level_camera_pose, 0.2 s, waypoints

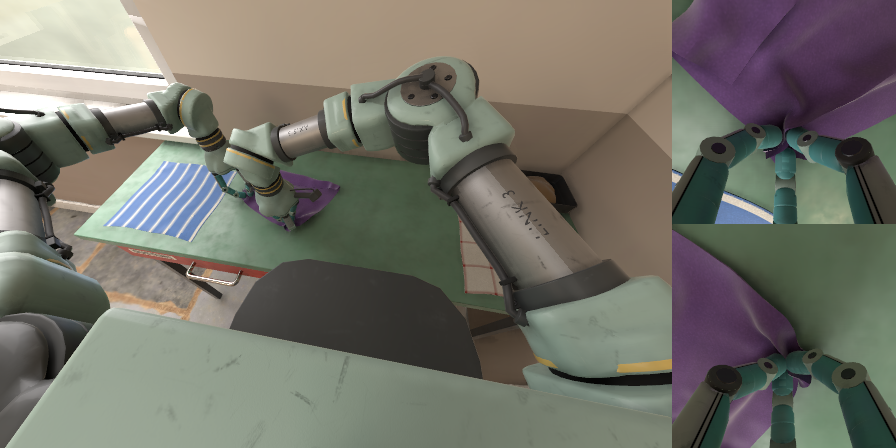R -124 487 340, 8 99 12, -55 14 -82, 0, tips 0 -6 147, 9 5 146, -6 2 147. L -259 487 442, 22 97 -11, 85 -24 -46, 8, tips 0 12 147, 11 -4 147, -12 -5 146. Base. Head 10 56. Camera 1244, 0 83 56, 100 0 0
R469622335508599512445514418000t500500500i500500500m500500500 L435622360522597489585476454008t500500500i500500500m500500500 B500500500 E500500

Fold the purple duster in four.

R469622335508599512445514417043t500530478i465480467m536480463 L435623361521597488585476454000t500495500i495501500m504501500
